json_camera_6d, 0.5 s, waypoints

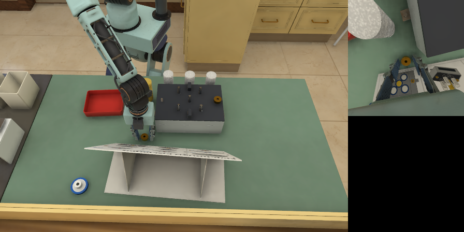R -116 76 951, 0 56 83, 100 3 -2, 44. Camera 858, 0 -56 -83
{"arm": {"position": [-0.116, 0.076, 0.951], "rotation": [0.039, -0.829, 0.558, 0.999, 0.032, -0.022], "gripper": 0.044}}

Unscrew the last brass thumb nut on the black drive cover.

{"arm": {"position": [-0.116, 0.045, 0.906], "rotation": [0.038, -0.829, 0.558, 0.999, 0.031, -0.022], "gripper": 0.043}}
